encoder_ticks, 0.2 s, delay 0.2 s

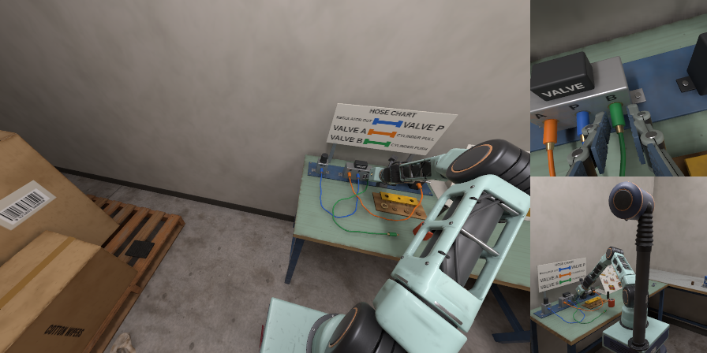R joints 34 60 20 82 -130 -4 -79, 757 -208 67, 68 0 -74, 1 -100 0, 25. Torso joints 427. Base. Head 14 45. Camera -1 155 716, 69 17 -70, 25 -97 0
2436,2726,2275,2975,565,2008,1150,25,427,0,0,2048,2210,2557

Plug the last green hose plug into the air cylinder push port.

2418,2721,2250,2970,569,1993,1161,30,427,0,0,2048,2209,2557
